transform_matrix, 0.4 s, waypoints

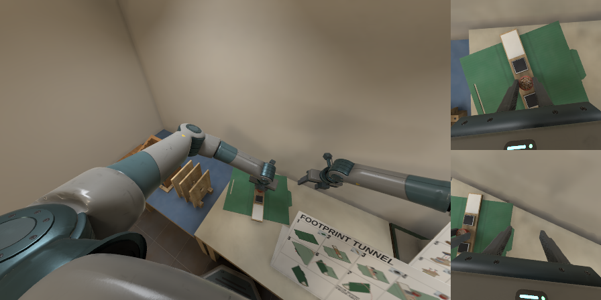R 680 -226 117, 33 11 -94, 13 -99 -7, 76. L 613 -1 48, 29 -2 -96, -7 -100 -1, 37. Base. Camera 133 28 811, 65 25 -72, 36 -93 0
right matrix: 0.936 0.128 0.328 0.680 0.098 -0.989 0.107 -0.226 0.338 -0.068 -0.939 0.117; gripper: 0.076
left matrix: 0.954 -0.071 0.292 0.613 -0.070 -0.997 -0.016 -0.001 0.293 -0.005 -0.956 0.048; gripper: 0.037
base: 0.000 0.000 0.000

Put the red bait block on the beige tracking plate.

left matrix: 0.954 -0.070 0.292 0.612 -0.069 -0.998 -0.015 0.001 0.292 -0.006 -0.956 0.030; gripper: 0.028
